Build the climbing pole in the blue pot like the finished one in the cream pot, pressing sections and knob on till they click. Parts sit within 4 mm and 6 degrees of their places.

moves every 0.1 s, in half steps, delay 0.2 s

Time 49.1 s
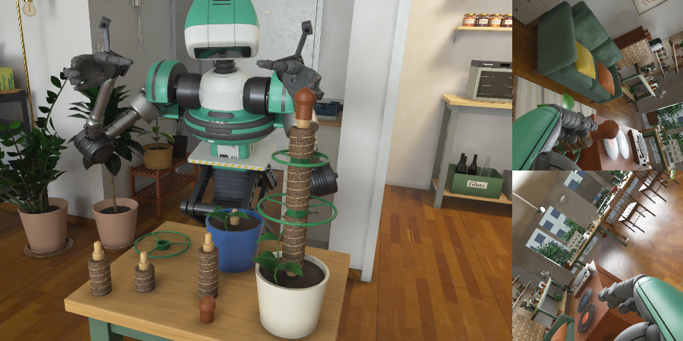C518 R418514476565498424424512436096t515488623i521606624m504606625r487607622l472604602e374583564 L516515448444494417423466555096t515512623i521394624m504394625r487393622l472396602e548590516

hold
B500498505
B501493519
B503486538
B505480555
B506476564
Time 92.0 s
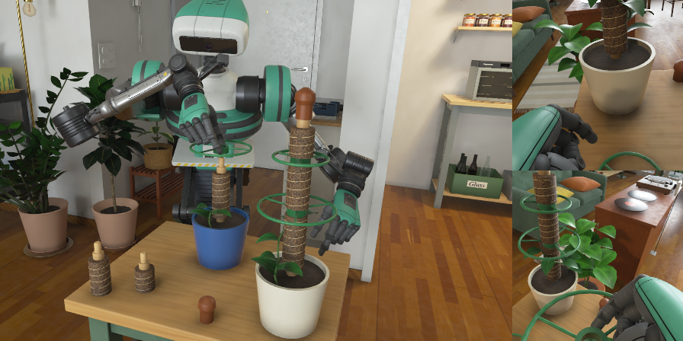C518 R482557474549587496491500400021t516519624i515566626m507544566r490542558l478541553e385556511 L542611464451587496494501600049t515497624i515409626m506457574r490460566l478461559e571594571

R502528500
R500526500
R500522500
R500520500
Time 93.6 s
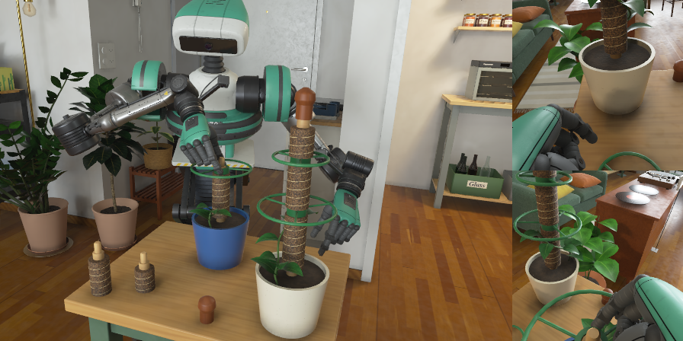C518 R483570474549587496491500400022t516519625i515566626m507545566r490542558l478541553e383562514 L542611464451587496494501600049t515497624i515409626m506457574r490460566l478461559e571594571

R492486500t500498500i500503500
R484472501t500495500i500507500m500500501r500499501l500500501e490480501
R476462501t500490500i500514500m500499505r500500503l500498503 Le494502498
R468460500500502500500t500488500i500516500m500500506r500501504l501498503
R443466492500508498500t500492500m500500506r500500504l501498503
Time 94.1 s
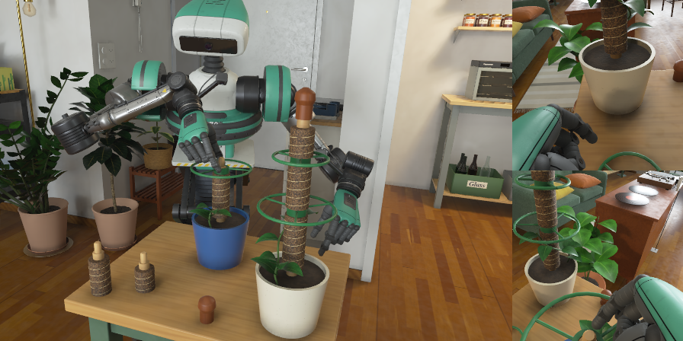C518 R481567474549587496492500400026t516516625i515570626m507545566r490542558l478541553e382561514 L542611464451587496494501600049t515497624i515409626m506457574r490460566l478461559e571594571

R417476483498516496500t500498500m499500504r500500502l501499502
R398494476498524494500r500500502l500500502
R392510473498528494500r500500502
R392524469498530494500t499501500m500500501l500500501e426502565
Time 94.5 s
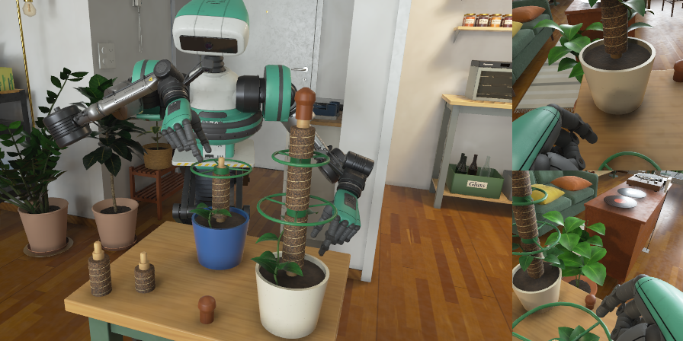C518 R470560472550586492486499401044t516506625i515586626m507544573r490542563l479538557e374558518 L542611464451587497494501600049t515497624i515409626m506457574r490460566l478461559e570595571

R394532469498530492500r500499501l500500501e428498571
R396540468496530492500l500500501e438494572
R398544468496530492500r500499501
R402548466496530492500l500501501
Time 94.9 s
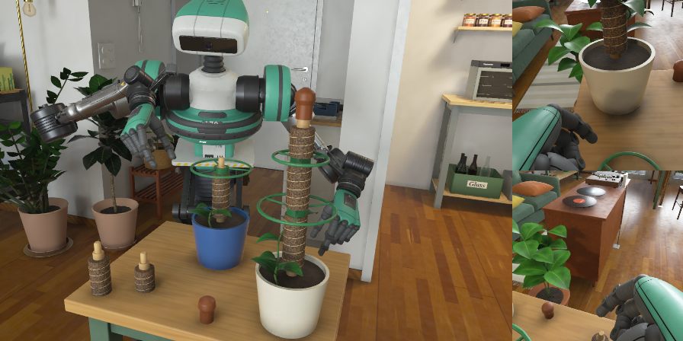C518 R448564465552583480466499406043t515507625i515586626m506544574r490542565l479538558e360558531 L542611464451587497494501600049t515497624i515409626m506457574r490460566l478461559e571595571

R404552464498530494500r500499501
R409558462498530494500
R415562459496530492500
R431570456496526494500
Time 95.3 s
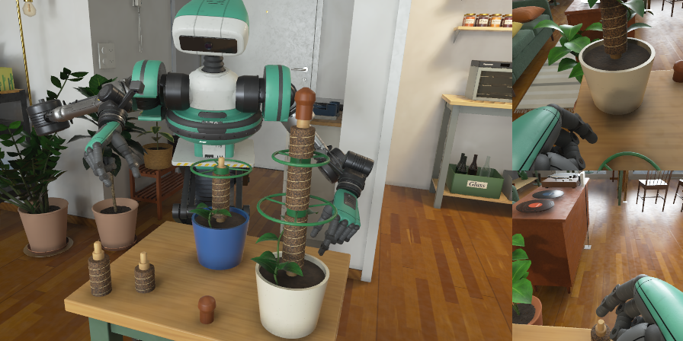C518 R428574458550580467447499415043t515507625i515586626m506544574r490541566l478539559e350557545 L542611464451587496494501600049t515497624i515409626m506457574r490460566l478461559e571595571

R451570455498522494500
R480560463
R500544474500506498500
R507522488e509510487
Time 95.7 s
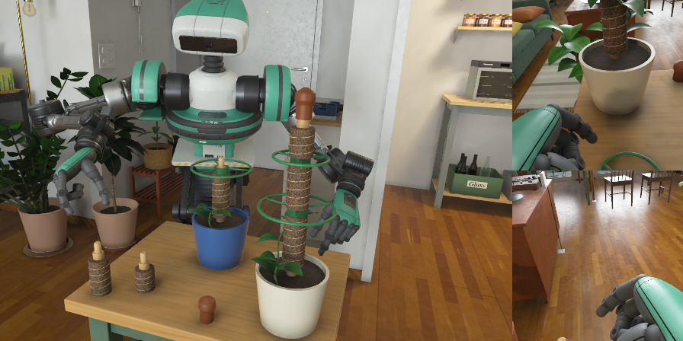C518 R413587449547577457432500426043t515507625i515586626m506544574r490541566l478539560e348560549 L542611464451587496494501600049t515497624i515409626m506457574r490460566l478461559e571595571

hold
hold
hold
hold
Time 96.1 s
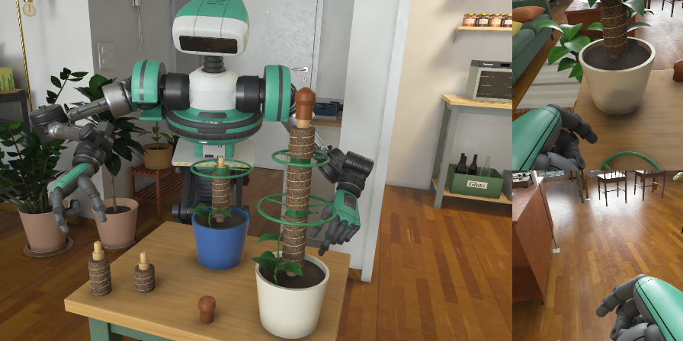C518 R413593445547576455430501428043t515507625i515586626m506544574r490541566l478539560e350562547 L542611464451587497494501600049t515497624i515409626m506457574r490460566l478461559e571595571

hold
R509514491t500504500i500497500
R521530483
R529544476i500497500
R529544476t500503500i500496500
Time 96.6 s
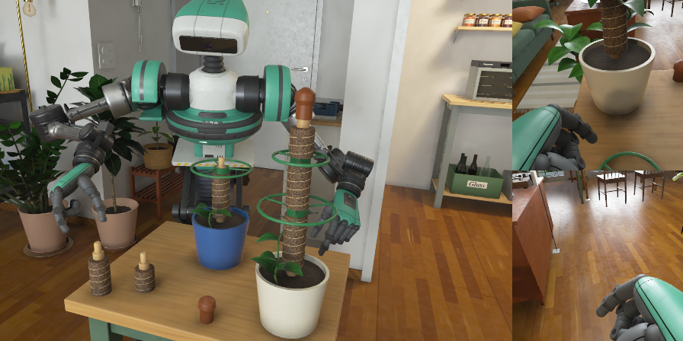C518 R414594444547576455430501428042t515508625i515586626m506544574r490541566l478539560e351563547 L542611464451587496494501600049t515497624i515409626m506457574r490460566l478461559e571595571

R525538478t500503500
R521530483t500503500i500496500
R515524487t500503500i500495500
R511520489t500504500i500495500
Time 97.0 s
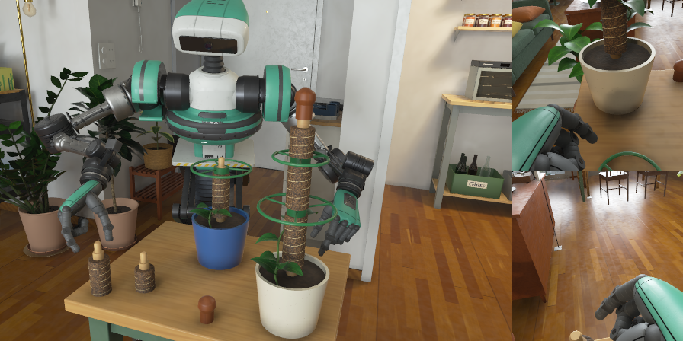C518 R419603440547576456430501428035t515512625i515581626m506544574r490541566l478539560e356570542 L542611464451587497494501600049t515497624i515409626m506457574r490460566l478461559e571595571

R508512494i499495500
Rt500504500i499494500
Rt500504500i500494500
R498498502500498500500t500504500i500493500
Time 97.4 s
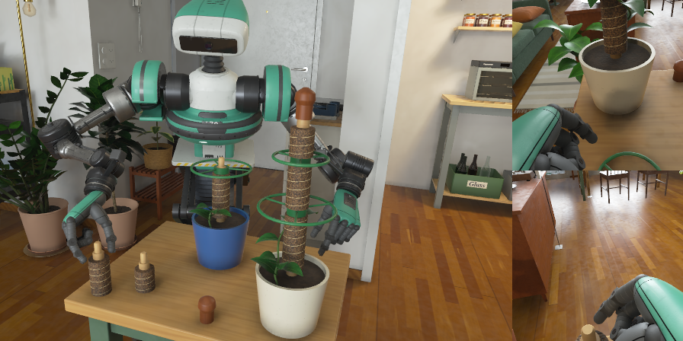C518 R422607437547576455430501428029t515516625i515576626m506544574r490541566l478539560e359573540 L542611464451587496494501600049t515497624i515409626m506457574r490460566l478461559e571595571

Rt500505500i500493500
Rt500505500i500493500
Rt500505500i500493500
Rt500505500i501493500
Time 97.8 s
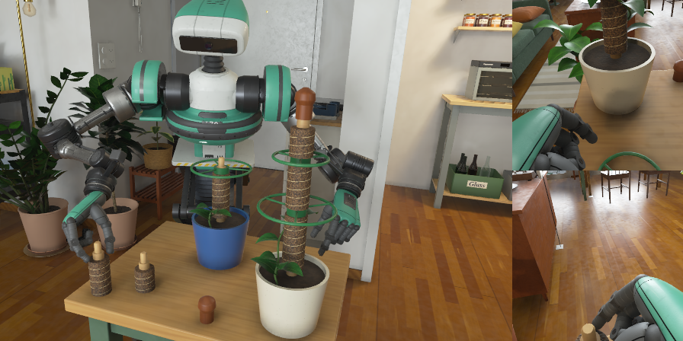C518 R422607437547576456431501428021t515520625i515568626m506544574r490541566l478539560e359572540 L542611464451587496494501600049t515497624i515409626m506457574r490460566l478461559e571595571

Rt500505500i501492500
Rt500502500i500496499
Rt500507498i501491497m500500499r500500499l501500499
Rt501514496i502486494m500500497r500500497l501500497
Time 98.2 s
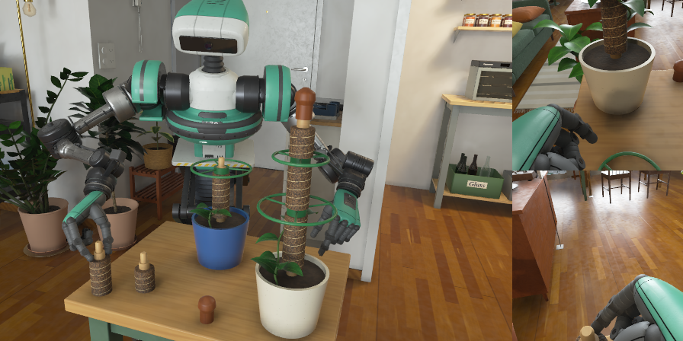C518 R422607437547576456431501428014t515525625i516563627m506544574r490541566l478539560e359572540 L542611464451587496494501600049t515497624i515409626m506457574r490460566l478461559e571595571

Rt501518495i503482493
Rm500500497r500500497
R500496500t501516496i502485495m500500497r500500497l501500498
R500484500t501511498i502490497m500500497l501500498
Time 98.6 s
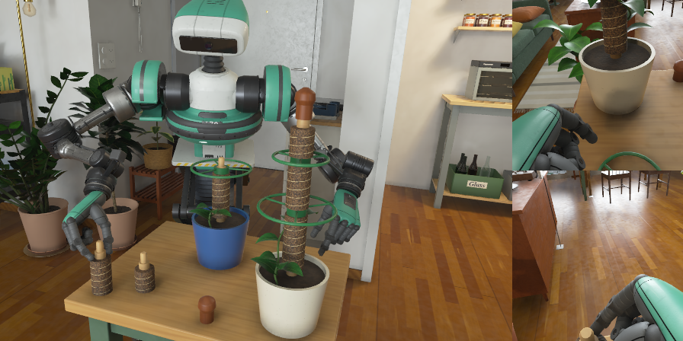C518 R422607437547576456431501428014t515523625i515561626m506544572r490540563l479539557e359572540 L542611464451587496494501600049t515497624i515409626m506457574r490460566l478461559e571595571

R502466500t501510498i502491497m500500497r500500497l500500498
R508446505500498500500m500500497r500500497l500500498e494478492
R517430513500494500500m500500497l500501498
R527414520500488500500i501490497m500500497r500501498
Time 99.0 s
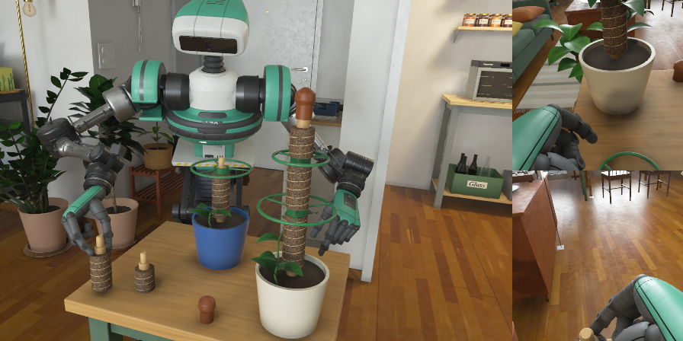C518 R422603437547576456431501428015t515523625i516561626m506544568r490540560l479539555e359572540 L542611464451587497494501600049t515497624i515409626m506457574r490460566l478461559e571595571

R536408526500484500500t501512497i501489496m500500497l500501499
R544404529500480500500t501514497i501487496m500500497r499501498l500501499
R548406529500478500500t501515496i502486495m500501498r499501498l500501499
R550408531500476500500t501517496i502484495l500501499e506472476
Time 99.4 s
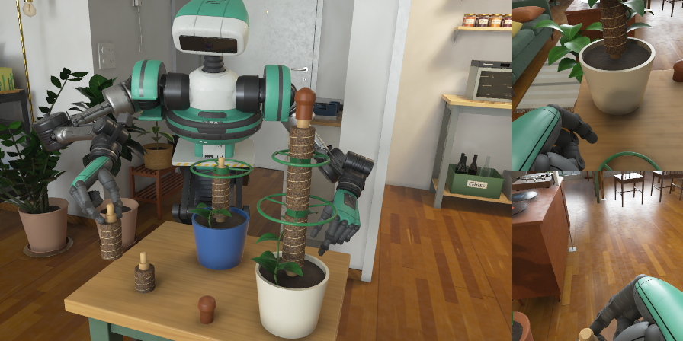C518 R428586442551576460438501422015t515523625i516562626m506544565r491541558l479540553e357567538 L542611464451587496494501600049t515497624i515409626m506457574r490460566l478461559e571594571

R552410531500478500500t502519495i503482494r500501499l500501499e508470473
R554410531500478500500m500500499r500501499
R556410531500478500500
R558412532500476500500
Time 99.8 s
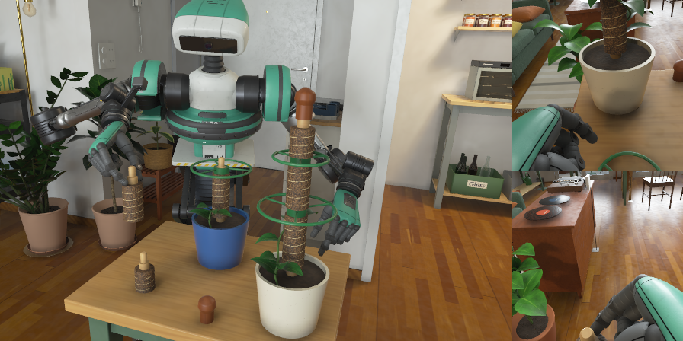C518 R439567448556576468451500413015t515524625i515562626m506545563r490542556l478542551e358561533 L542611464451587496494501600049t515497624i515409626m506457574r490460566l478461559e571595571

R560414532500476500500
R564418534500478498500
R566420534500478498500
R570426538500478500500e543464457
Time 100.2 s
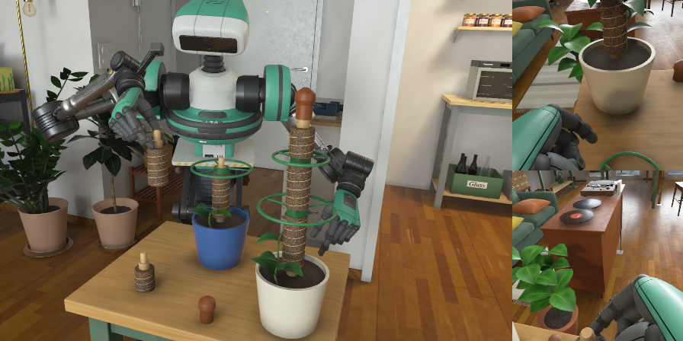C518 R451549455560577478466500406015t515524625i516562626m506545562r490542556l478542551e364556525 L542611464451587497494501600049t515497624i515409626m506457574r490460566l478461559e570594571

R575434541500478500500
R581448545500478500500
R583462549500478500500
R575488547500484500500
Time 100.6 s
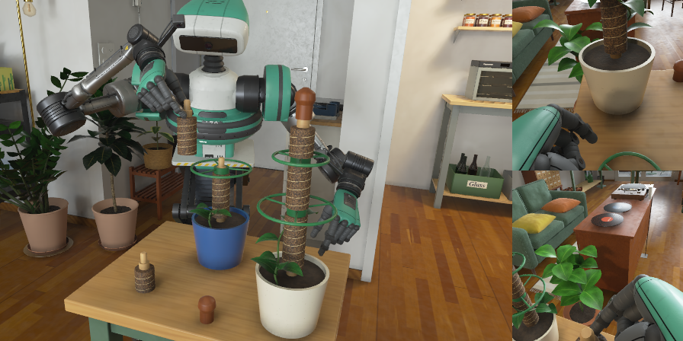C518 R466535464563576488480500402015t515524625i516562626m506545562r490542556l478542551e373550517 L542611464451587496494501600049t515497624i515409626m506457574r490460566l478461559e570594571

R561512542500488498500
R536530528
R517534515
R504522504t501513497i502487496
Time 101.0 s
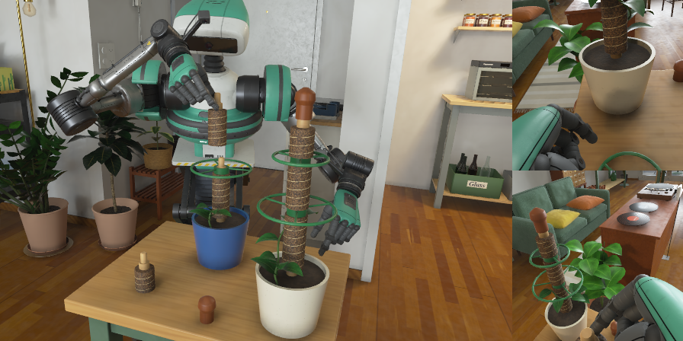C518 R481534473564576495491500400015t515524625i516562626m506545562r490542556l478542551e383548511 L542611464451587496494501600049t515497624i515409626m506457574r490460566l478461559e571594571

Rt501509498i501491497r500501500
Rm500500501
Rr500500501
Rl500499501
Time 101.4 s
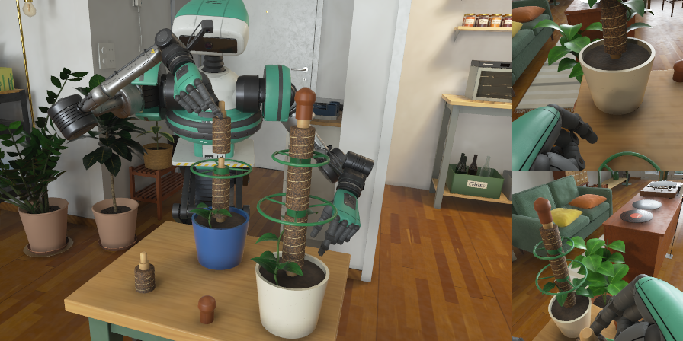C518 R482538474565576495491500400015t515523625i515562626m506545562r490543556l478542551e383551511 L542611464451587496494501600049t515497624i515409626m506457574r490460566l478461559e571594571

R500504498502500502500
R502508498504500502500
R502510498504500502500
R500510498504500500500
